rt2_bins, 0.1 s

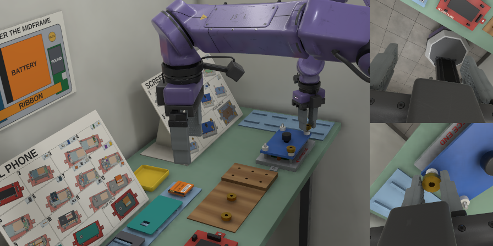R 297 -459 79, 1 0 -100, 81 59 1, 27. L 518 277 394, 0 0 -100, 0 -100 0, 94. Base. Camera 329 1031 803, 22 -88 -43, -97 -21 -7

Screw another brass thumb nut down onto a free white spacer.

0 128 128 127 128 128 128 255 128 128 128 128 128 128 0 128 128 128
